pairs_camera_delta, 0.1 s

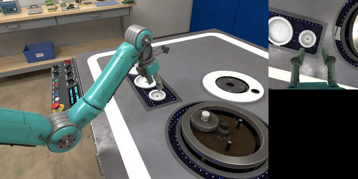R 88 -23 774, 31 64 70, 60 44 -67, 50. Camera 538, -5 -81 -58

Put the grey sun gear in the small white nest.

position x=+36 y=+18 z=-32 rotation rx=+0.1 ry=+3.1 rz=+1.7
